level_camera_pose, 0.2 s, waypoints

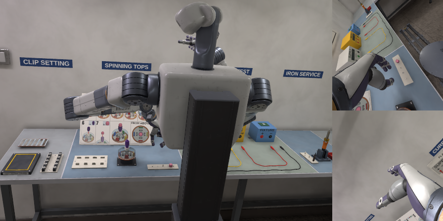R 107 163 1480, -92 -11 38, 39 -8 92, 96, tips 15 -12 123, 21 106 124, 4 106 125, -13 107 122, -28 104 102. L 9 667 1282, -12 99 -3, -97 -12 -21, 28, tips 15 -25 124, 24 -69 126, 6 -68 125, -10 -40 66, -21 -39 60. Base. Camera 1594, 3 35 94, 100 -8 0
R527541620408489538539492592096t500500500i500500500m500500500r500500500l500500500 L502667570488599497403488479028t500500500i500500500m500500500r500500500l500500500 B500500500

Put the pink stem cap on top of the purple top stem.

L509671570494600496422493437028
